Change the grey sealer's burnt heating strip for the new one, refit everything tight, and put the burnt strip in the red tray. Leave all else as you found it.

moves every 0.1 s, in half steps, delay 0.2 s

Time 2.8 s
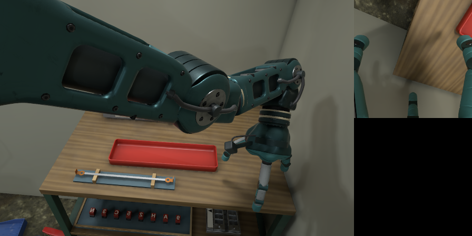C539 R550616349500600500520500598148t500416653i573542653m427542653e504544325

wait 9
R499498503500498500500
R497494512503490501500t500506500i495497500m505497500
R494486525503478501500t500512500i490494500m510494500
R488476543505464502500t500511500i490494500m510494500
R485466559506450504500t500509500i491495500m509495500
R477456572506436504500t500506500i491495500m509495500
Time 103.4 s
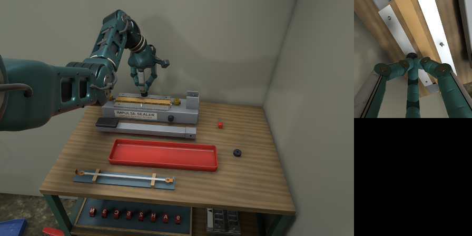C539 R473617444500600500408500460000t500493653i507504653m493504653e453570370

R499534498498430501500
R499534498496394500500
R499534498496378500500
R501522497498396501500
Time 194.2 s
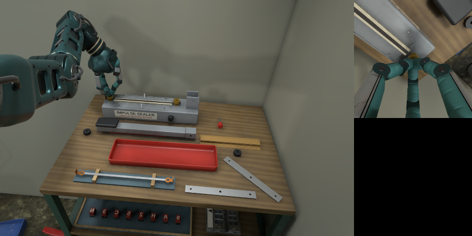C539 R443619439500600502403501477000t500492653i505503653m493504653e436567371

R501536497497374499500
R503536497497376499500
R504520498497410499500
R504498498497458499500
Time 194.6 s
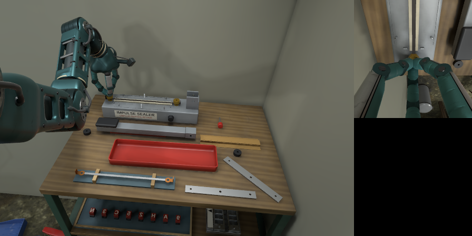C539 R443619439500600501453501412000t500493652i506503652m493504652e440581362

R502490499498522501500
R500490500501580502500
R499492498500612500500
R497496499502622499500
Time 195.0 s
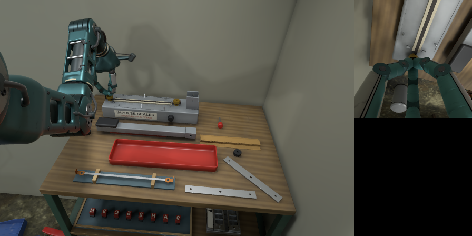C539 R443618439500600499464499407000t500492653i506503653m493504652e443584360

R499500503502624499500
R500502504502622499500
R502516504499588498500
R502536499499538498500t500505498i493496497m505497498
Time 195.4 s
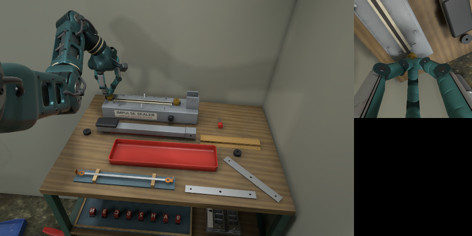C539 R443618438499600500405499468000t500493653i506503653m493504652e437574367

R499538498500478500500
R499538498498428501500t500507497i491495496m508495496
R499538498496396500500
R499538498496382500500i491495495
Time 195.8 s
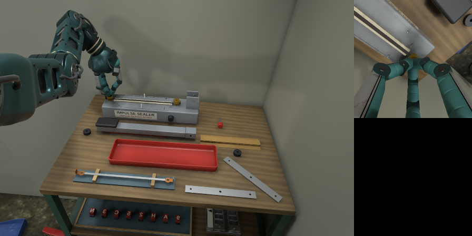C539 R443619439500600502402501482000t500493653i505503653m493504653e436566372

R501538497496376500500
R501538497497374499500
R502526499497396499500
R502504499498442501500
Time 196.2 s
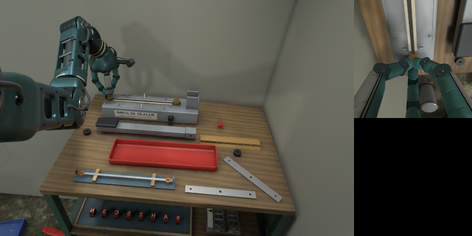C539 R443619439500600501447501415000t500493653i505503653m493504653e440580362

R502492499498502501500
R502490499500564500500
R499492498500604500500
R499496498502620499500
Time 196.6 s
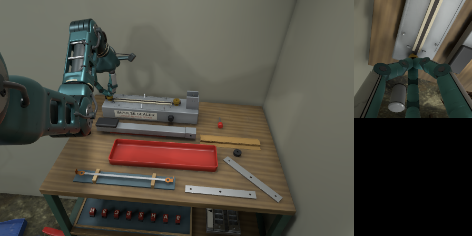C539 R443618439500600499469500405000t500493653i506503653m493504653e443584360

R499498503502624499500
R500500504502624499500
R502510504500602500500
R500532500499554498500t500505498i493496497m506497497
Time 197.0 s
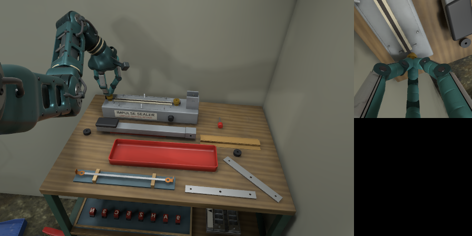C539 R443618438500600500408500461000t500493653i506503653m493504653e437575366

R499540498499498498500
R499538498500442500500t500506497i492495496m507496496
R499538498496404502500t500507496i491495495m508495495
R499538498496384500500
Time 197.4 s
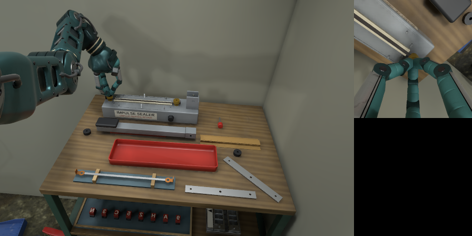C539 R443619439501600502401501487000t500493653i506503653m493504653e436565372

R499538498496376500500
R501538497497374499500t500507497
R502532499497384499500
R502510499497428499500
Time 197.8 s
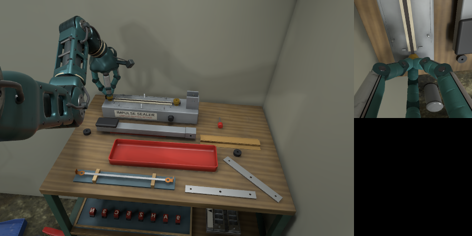C539 R443619438500600501442501419000t500493652i506503652m493504652e439580363

R502492499498482501500
R502490499498548501500
R500492500500596500500
R499496498502618499500
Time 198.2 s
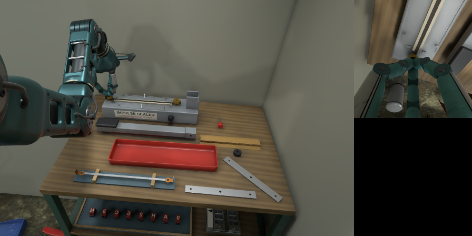C539 R443618439500600499474499404000t500493653i506503653m493504652e443584360

R498496501502622499500
R499500503502624499500
R500500504501612497500
R501500502501570497500
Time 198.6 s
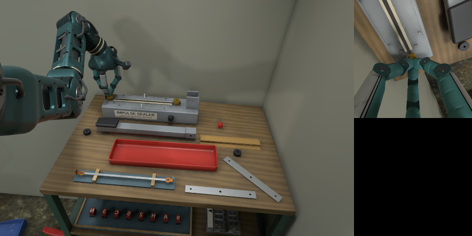C539 R443618438499600500411499455000t500493653i506503653m493504652e438576366

Rt500505498i493496497m505497498
hold
R500498500t500504498i494496497
R501506502
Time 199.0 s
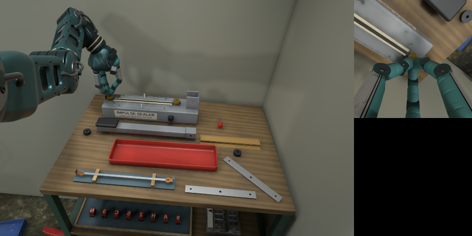C539 R443618438501600500400501496000t500492653i506504653m493504653e436565372

R501526502
R500542500500492500500
R497538499498456501500m505497497
R497538499496416502500t500507496i491495495m508495495
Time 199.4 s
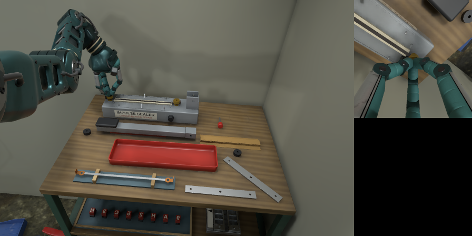C539 R443619439501600501400501495000t500492653i506503653m493504653e436565373

R499538498496390500500
R499538498496380500500t500507497
R499536498497376499500i491495496
R501536497497378499500
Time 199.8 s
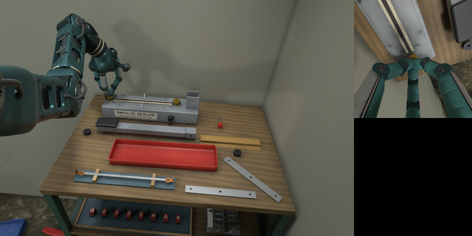C539 R443619439500600501421501439000t500493652i506503652m493504652e437576366

R502518499497414499500t500507497
R502496499
R502490499496530502500
R500490500498586501500
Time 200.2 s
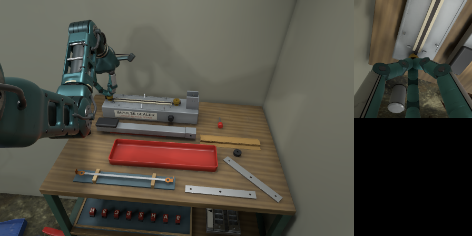C539 R443619438501600501479501402000t500492653i505503653m493504652e443584360

R498494496500616500500
R497496499502622499500
R499500503502624499500
R500502504501620497500
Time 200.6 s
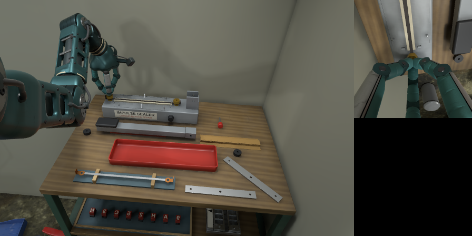C539 R443618438500600499427499432000t500492653i506503653m493504653e439580363

R501518502501582497500
R502538499t500505498i493496497m505497498
R499538498498474501500
R499538498496424502500t500507497i491495496m508495496
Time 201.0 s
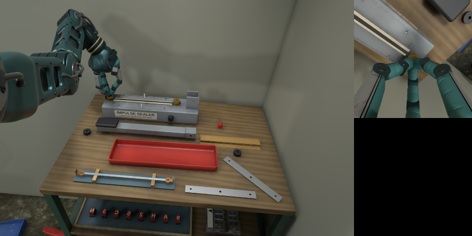C539 R443619439501600501400501495000t500493653i506503653m493504653e436566372

R499538498496394500500i491495495
R501538497496380500500
R501538497496376500500
R501538497497374499500
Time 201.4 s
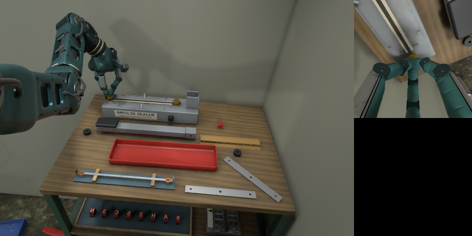C539 R443619439500600501416501445000t500493653i505503653m493504653e437574367

R502524499497400499500
R504502498498446501500
R504492498498508501500
R502490499500570500500
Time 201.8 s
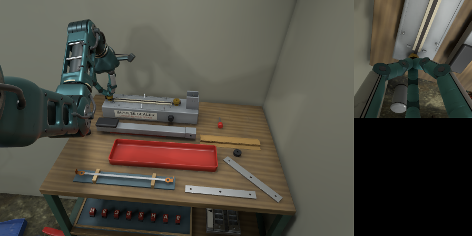C539 R443619438500600500477501403000t500493653i505503653m493504653e443584360

R497492499500608500500
R497496499502622499500m508495495
R499498503502624499500
R500500504500624500500
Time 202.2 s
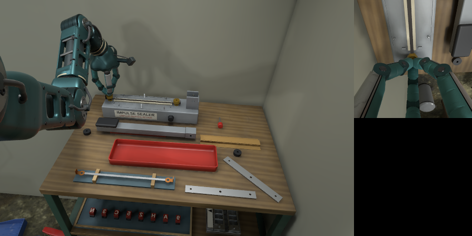C539 R443618438500600499431499427000t500492653i506503653m493504653e440581362

R502512504499596498500
R500534500501548497500
R499540498502490499500t500505498i493496497m505497497
R499538498498436501500t500507496i491495495m508495495
